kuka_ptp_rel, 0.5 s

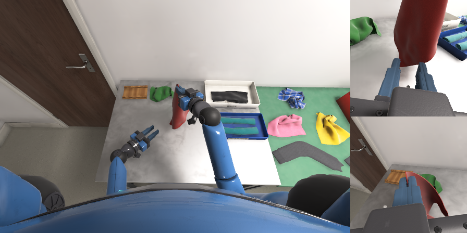R joints -17 -4 124 16 -49 -7, 554 -18 339, 82 48 -31, 46 -88 -13, 2. L joints 11 -19 95 83 -51 -97, 450 112 128, 72 -65 -24, -67 -74 0, 28. Torso joints 835. Base. Head 0 60. Camera 97 0 894, 50 0 -87, 0 -100 0

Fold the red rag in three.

R: PTP_REL {A1 -3.53, A2 1.46, A3 0.89, A4 -13.38, A5 -3.13, A6 11.97}
R: GRIP(0.0)
